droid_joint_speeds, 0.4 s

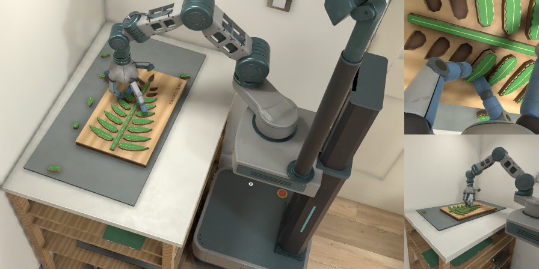R joints 39 -49 40 88 -5 53 -44, 613 -4 52, -4 5 -100, 53 85 2, 10, tips 0 -13 158, 114 0 146, 0 16 157, -118 0 143. Torso joints 595. Base. Camera 91 1109 1491, 11 -58 -81, -95 -29 8

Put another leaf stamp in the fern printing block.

[0.00, 0.00, 0.00, 0.00, 0.00, 0.00, 0.00, 0.92, 0.000, -0.013, 0.003, 0.000, 0.000, 0.000, 0.000, 0.018, 0.005, 0.000, 0.000, 0.000, 0.000, 0.000, 0.000, 0.000]
